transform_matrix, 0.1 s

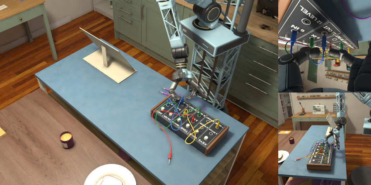R 493 349 114, 34 64 -69, -87 48 2, 21, tips 0 -23 158, 30 122 159, 0 21 160, -30 122 159. Base. Camera 1332 1197 1325, -38 -60 -70, -84 54 0
matrix: -0.349 -0.875 0.336 0.493 -0.600 0.484 0.637 0.349 -0.720 0.020 -0.693 0.114; gripper: 0.021; thumb: 0.000 -0.023 0.158; index: 0.030 0.122 0.159; middle: 0.000 0.021 0.160; ring: -0.030 0.122 0.159
base: 0.000 0.000 0.000

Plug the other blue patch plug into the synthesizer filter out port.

matrix: -0.348 -0.875 0.337 0.493 -0.600 0.484 0.637 0.349 -0.720 0.020 -0.693 0.114; gripper: 0.012; thumb: 0.000 -0.018 0.158; index: 0.030 0.124 0.157; middle: 0.000 0.017 0.160; ring: -0.030 0.124 0.157
